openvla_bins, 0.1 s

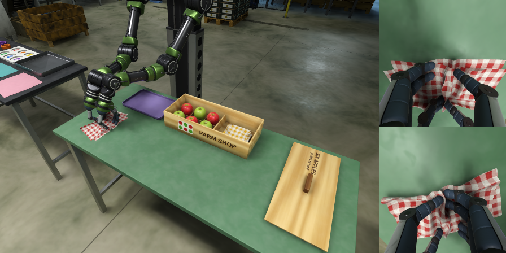R -504 -41 1235, 3 74 67, 64 -53 56, 0, tips 0 -7 142, 12 10 144, -12 9 144. L -427 -14 1196, 2 76 65, -63 51 -58, 36, tips 0 30 146, 12 -23 147, -12 -23 147. Base. Camera 772, 0 -77 -64

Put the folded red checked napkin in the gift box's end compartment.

128 128 128 128 128 128 0 128 128 128 128 128 128 128 128 128 128 128 128 127 128 128 72 128 128 128 128 129 128 128 130 128 128 128 128
